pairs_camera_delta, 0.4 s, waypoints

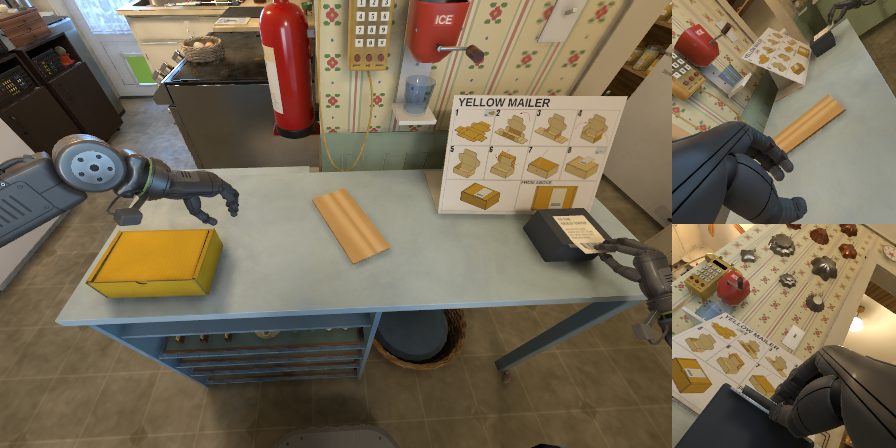R 567 56 570, -24 -33 91, -3 -94 -35, 0, tips 13 36 103, 18 44 105, 4 46 105, -11 45 102, -23 42 92. L -217 -16 509, 12 60 79, -83 50 -25, 26, tips 12 -20 105, 17 -59 106, 3 -58 105, -10 -59 102, -23 -61 92. Base. Head -3 48. Camera 1349, 0 -66 -75

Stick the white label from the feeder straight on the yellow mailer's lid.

R: position x=-1 y=-53 z=-28 rotation rx=-10.0 ry=+0.1 rz=-0.1 thumb thumb_x=+3 thumb_y=+24 thumb_z=-13 index index_x=-1 index_y=-16 index_z=-8 middle middle_x=+0 middle_y=-8 middle_z=-4 ring ring_x=+0 ring_y=-3 ring_z=-1 little little_x=+1 little_y=-2 little_z=+0 | L: position x=+0 y=+0 z=+0 rotation rx=+0.0 ry=-0.1 rz=+0.1 grip=+1 thumb thumb_x=+0 thumb_y=+0 thumb_z=+1 index index_x=+0 index_y=+0 index_z=+0 middle middle_x=+0 middle_y=+0 middle_z=+0 ring ring_x=+0 ring_y=+0 ring_z=+0 little little_x=+0 little_y=+0 little_z=+0 | base forward=+0 left=+0 turn_left=+0.0
